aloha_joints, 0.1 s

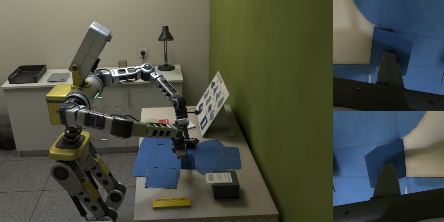R joints 91 27 -114 74 -76 45 -142, 573 -99 50, 22 33 -92, 10 -94 -32, 0. L joints 93 29 -117 77 -76 43 -138, 567 110 50, 23 -32 -92, -5 -95 32, 0. Torso joints 395. Base. Camera 682 -1720 1059, -11 90 -41, 99 11 -3
[1.629, 0.508, -2.041, 1.347, -1.329, 0.752, -2.408, 0.00, 1.593, 0.477, -1.988, 1.290, -1.320, 0.788, -2.487, 0.00, 0.395, 0.000, 0.000, 0.000]

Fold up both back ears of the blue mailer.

[1.582, 0.449, -2.046, 1.302, -1.354, 0.716, -2.381, 0.00, 1.549, 0.417, -1.995, 1.244, -1.343, 0.755, -2.458, 0.00, 0.395, 0.000, 0.000, 0.000]
